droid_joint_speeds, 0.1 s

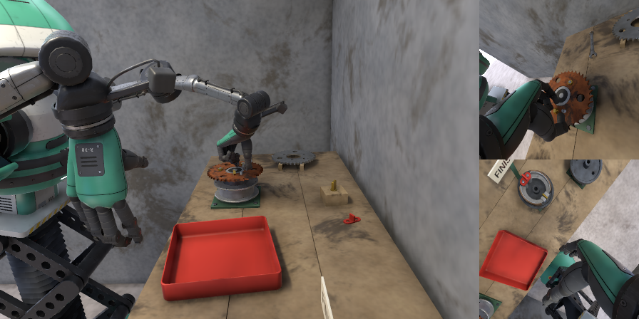R joints 90 77 -56 101 -77 110 -62, 451 -336 1045, 1 74 -67, -1 -67 -74, 96, tips 15 -12 123, 21 106 124, 4 106 125, -13 107 122, -28 104 102. L joints 114 -2 -123 44 116 -114 167, 565 94 926, 1 0 -100, 63 -77 0, 11, tips 18 -29 107, 17 -65 108, 6 -43 75, -10 -41 66, -21 -39 60. Torso joints 201. Base. Camera 654 -775 1249, -10 94 -32, 99 8 -7

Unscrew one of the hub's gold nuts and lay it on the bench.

[0.00, 0.00, 0.00, 0.01, 0.00, 0.00, 0.00, 0.00, 0.000, 0.000, 0.000, 0.000, 0.000, 0.000, 0.000, 0.000, 0.000, 0.000, 0.000, 0.000, 0.000, 0.000, 0.000, 0.42, 0.41, 0.01, 1.45, -0.84, 0.65, -1.09, 0.89, 0.000, 0.000, 0.000, 0.000, 0.000, 0.000, 0.000, 0.000, 0.000, 0.000, 0.000, 0.000, 0.000, 0.000, 0.000, 0.000, 0.000, 0.000, 0.00]
